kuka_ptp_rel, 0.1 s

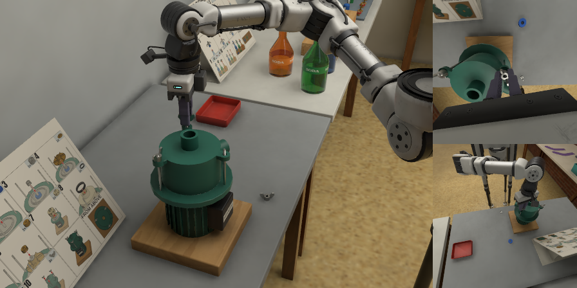R joints 44 109 -79 99 -70 98 46, 724 73 275, 1 -1 -100, 22 -98 1, 14. Torso joints 591. Base. Camera 296 899 845, 33 -75 -57, -92 -39 -1

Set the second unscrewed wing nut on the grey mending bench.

PTP_REL {A1 1.64, A2 0.54, A3 1.30, A4 0.49, A5 0.89, A6 0.86, A7 -0.61}
GRIP(0.0)
